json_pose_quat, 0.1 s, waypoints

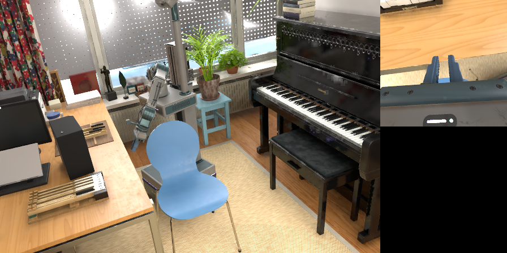R 567 507 140, 51 -18 -84, -33 -94 0, 16. Base. Camera 1219 2055 1039, -51 -74 -44, -79 61 -12
{"arm": {"position": [0.567, 0.507, 0.140], "rotation": [0.047, 0.946, -0.162, 0.276], "gripper": 0.016}, "base": [0.000, 0.000, 0.000]}

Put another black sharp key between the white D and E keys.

{"arm": {"position": [0.568, 0.508, 0.139], "rotation": [0.047, 0.946, -0.162, 0.275]}, "base": [-0.105, 0.001, -0.014]}
